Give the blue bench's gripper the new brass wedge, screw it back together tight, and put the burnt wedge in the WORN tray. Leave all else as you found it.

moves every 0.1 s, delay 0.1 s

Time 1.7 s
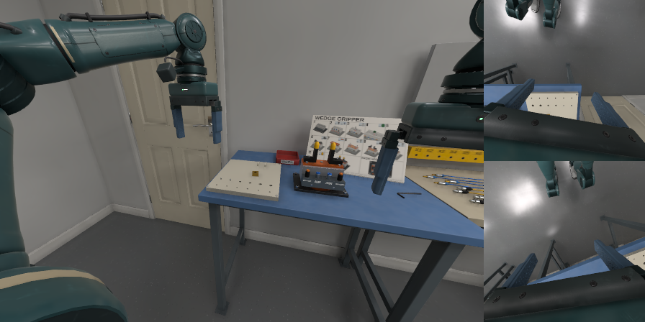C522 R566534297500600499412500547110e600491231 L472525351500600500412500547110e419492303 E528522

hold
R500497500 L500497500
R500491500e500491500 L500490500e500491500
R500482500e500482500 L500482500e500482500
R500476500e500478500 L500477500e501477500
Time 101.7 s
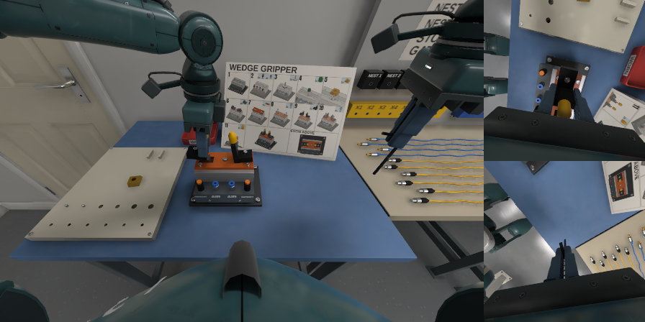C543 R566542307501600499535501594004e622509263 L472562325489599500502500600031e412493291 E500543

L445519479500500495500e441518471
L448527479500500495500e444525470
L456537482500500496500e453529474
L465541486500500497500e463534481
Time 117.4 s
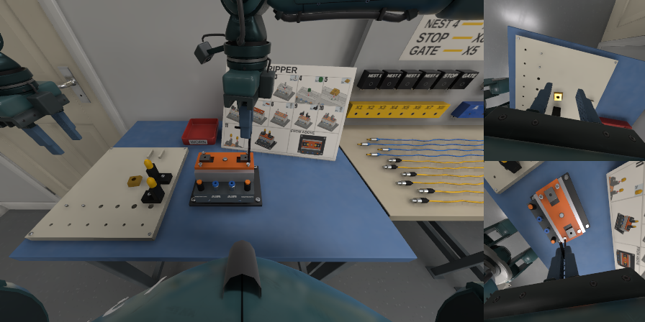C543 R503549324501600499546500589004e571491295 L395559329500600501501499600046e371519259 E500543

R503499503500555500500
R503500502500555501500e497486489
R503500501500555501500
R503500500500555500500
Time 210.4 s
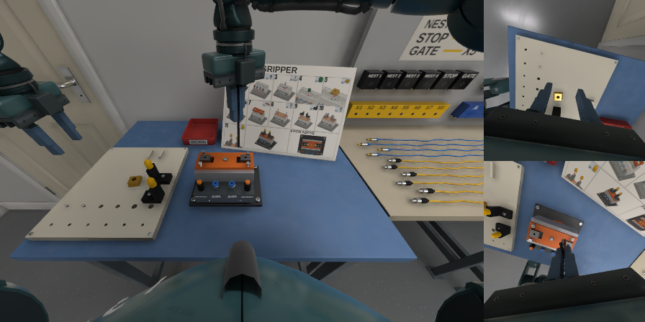C543 R499546336500600497593501536004e562491296 L395559328500600501501499600046e371519259 E500543

R513500500500555500500e508486487
R511500500500555500500e505484486
R510501499500555500500e504485486
R508503498500555500500e501486486
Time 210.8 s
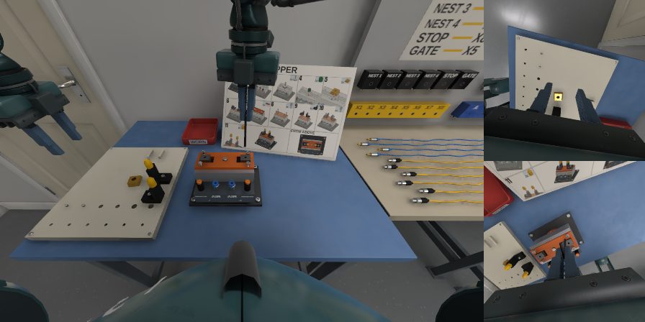C543 R504546336498600498590501456004e565485291 L395559328500600501501499600046e371519259 E500543

R505504498500555500500
R503504497500555500500
R502503497500552500500e498491491
R501501498500533501500
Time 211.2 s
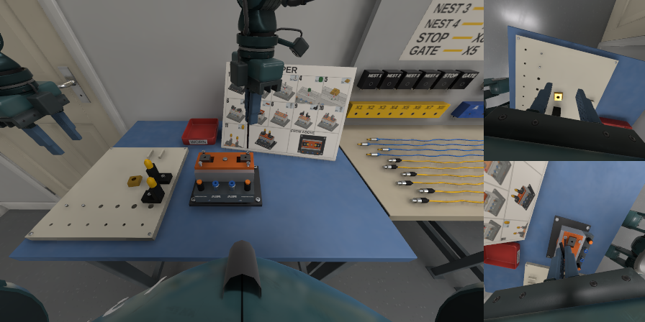C543 R506548335498600500528501404004e563480286 L395559328500600500501500600046e371519259 E500543

hold
hold
hold
R500504501500489499500
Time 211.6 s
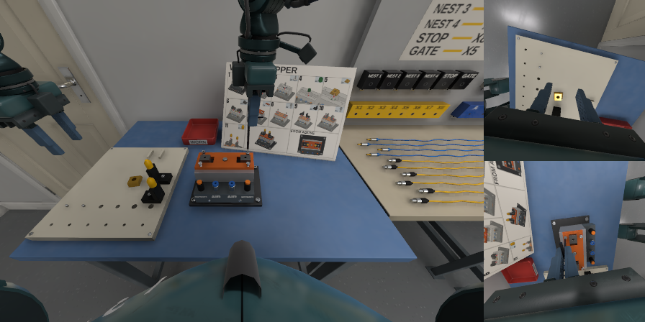C543 R506548334497600500509501400004e564480285 L395559328500600501501499600046e371519259 E500543

R499508501500479499500
R499507501500482500500
R500505501500490500500
R500506500500494500500
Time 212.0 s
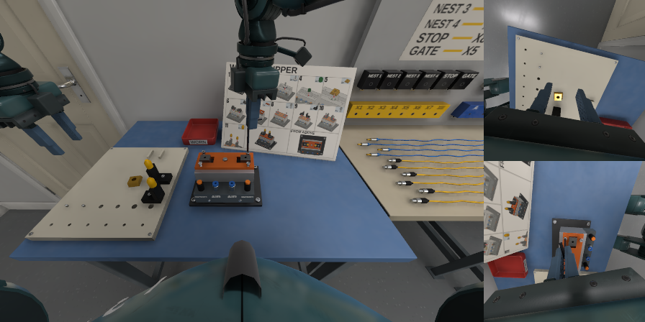C543 R506550335498600500531501405004e565482288 L395559328500600500501500600046e371519259 E500543

R500507500500491500500
R499505502500473500500
R498505503500453499500
R497502503500444499500
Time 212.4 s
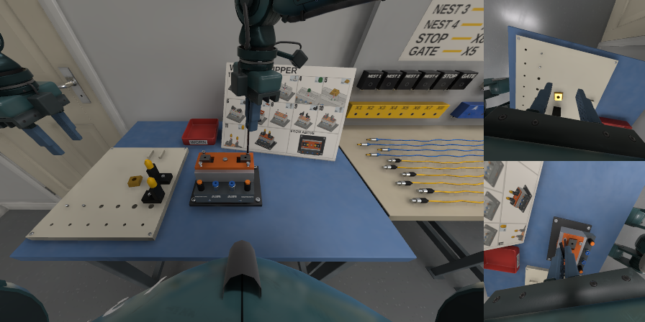C543 R506552335498600499559500419004e566486292 L395559328500600501501499600046e371520259 E500543

R497502502500442500500
R497502502500441500500
R496502501500441500500
R496502500501441500500
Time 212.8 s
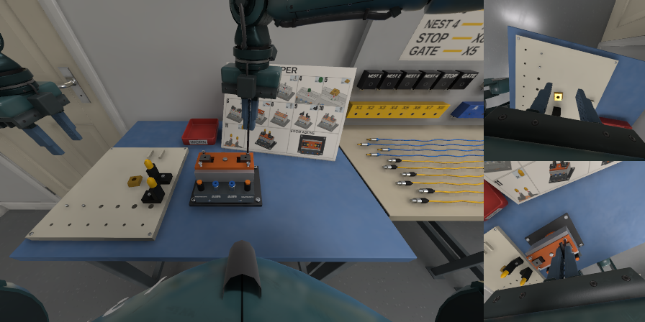C543 R504552336500600498600500493004e567493297 L395559328500600501501499600046e371519259 E500543

R496502499500441501500e501511507
R497502499500441500500
R497502498500441500500
R498502497500442500500
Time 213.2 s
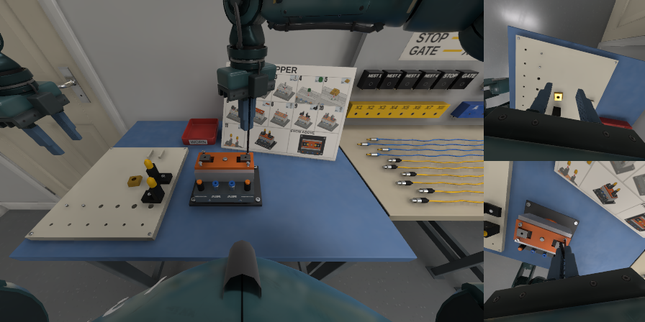C543 R503552335502600498569500573004e567498300 L395559328500600501501499600046e371519259 E500543

R499502497500442501500
R499502496500441500500e505509504
R500502496500441500500e504508504
R501502496500441500500e505510505
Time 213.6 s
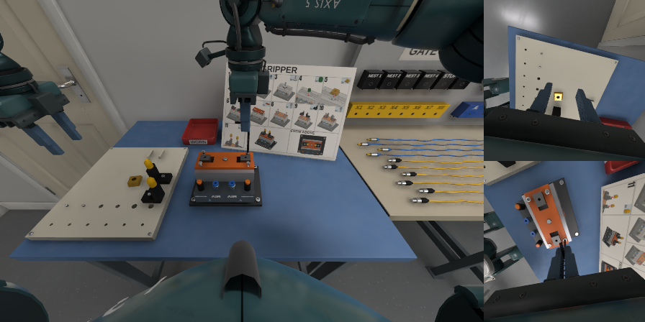C543 R502552334503600500488500599004e569502302 L395559328500600501501499600046e371519259 E500543

R502502497499441500500e506512505
R502502497499441500500
R503502498500441500500
R503502498500441500500
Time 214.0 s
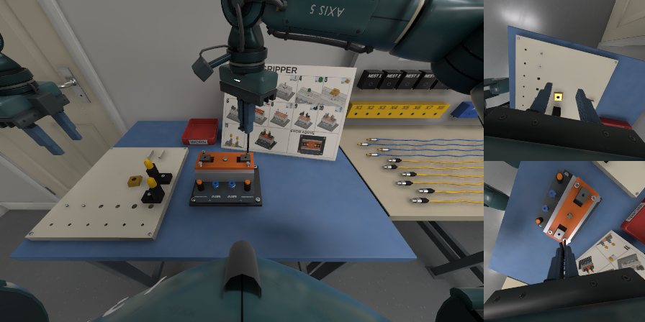C543 R503552333501600502416500554004e572507304 L395559328500600501501499600046e371519259 E500543

R504502499500441499500e505510503
R504502500500441499500e504509503
R504502501499441499500e504510503
R503502502499441499500e503510503
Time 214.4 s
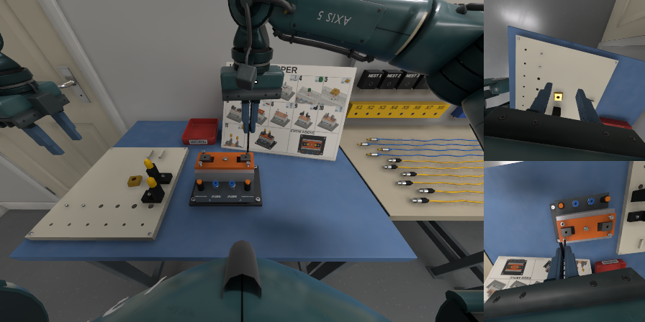C543 R505552332500600503405500469004e574511305 L395559328500600501501499600046e371519259 E500543

R502501502500449499500
R500496500500489500500
R499490499500532500500
R497490498500551500500
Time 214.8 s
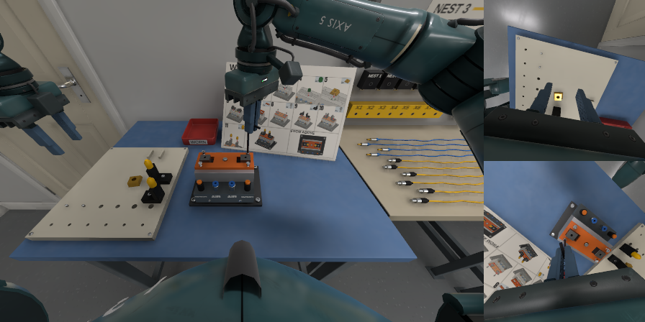C543 R505550333499600502424500435004e574511305 L395559328500600500501500600046e371519259 E500543

R496497498500554500500
R497500500500555501500e496488496
R497500500500556501500
R497499500500556501500
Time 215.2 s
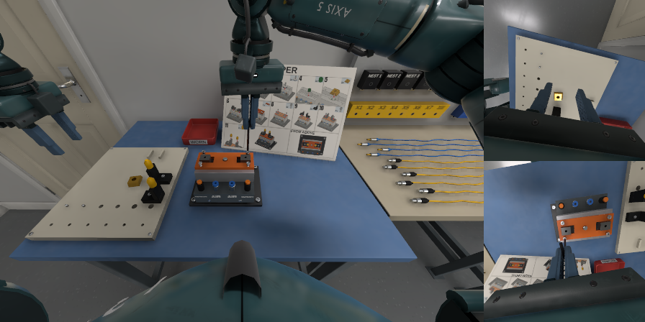C543 R504549332501600502401500512004e572506304 L395559328500600500501500600046e371519259 E500543

R497500501500555500500
R497500503500555500500e494489496
R497500503500555501500
R498500503500556501500
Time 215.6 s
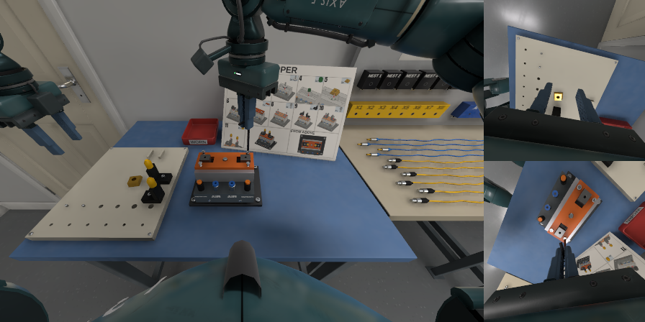C543 R503549333502600501442500581004e570502302 L395559328500600501501499600046e371519259 E500543

R499500503500556501500
R500500504500555500500e495489494
R501500504500555500500e495488493
R501499503500555501500e497489494
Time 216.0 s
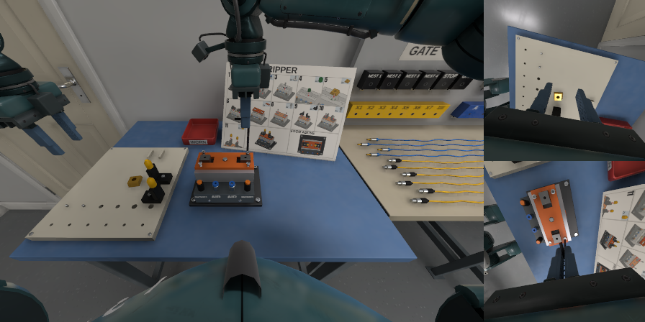C543 R502549335502600499521500598004e568498300 L395559328500600500501500600046e371519259 E500543

R502499503500555501500
R503500502500555500500
R502500502500555500500
R503500501500556500500e498488492
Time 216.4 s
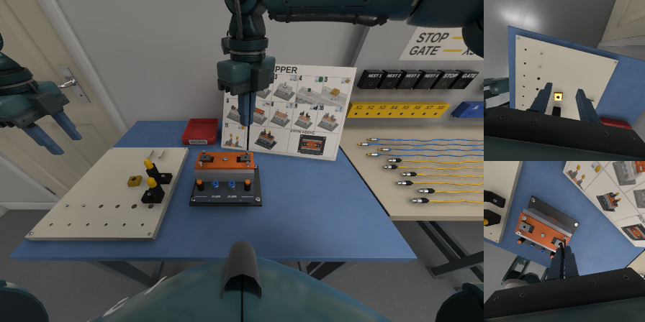C543 R503549336501600498587500550004e567494297 L395559328500600501501499600046e371519259 E500543

R504500501500556500500
R504500500500555501500
R503500499500555501500e498486489
R503500499500555500500
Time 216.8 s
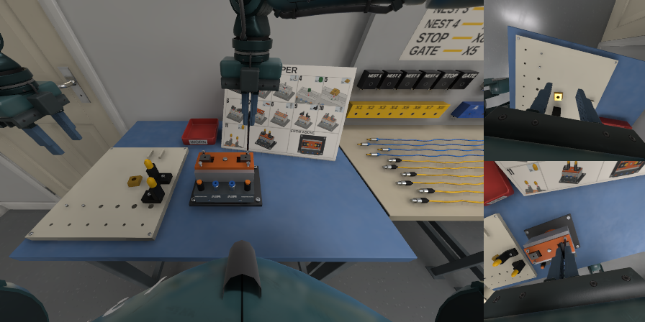C543 R505549336499600499595501469004e567488293 L395559328500600500501500600046e371519259 E500543

R502499498500555500500
R502500497499555501500
R502500497499552501500
R501500498500532500500
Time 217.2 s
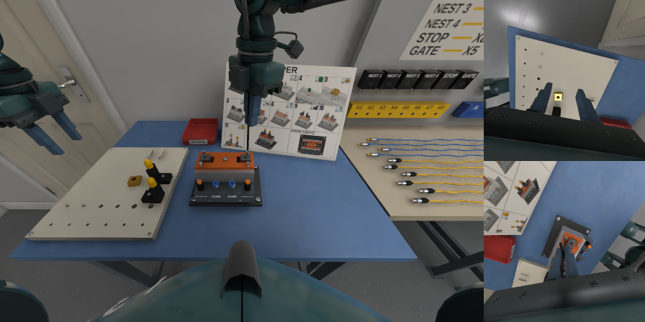C543 R506549335498600499542500409004e565482288 L395559328500600500501500600046e371519259 E500543

R500500499500511500500
R500500500500502500500
hold
hold
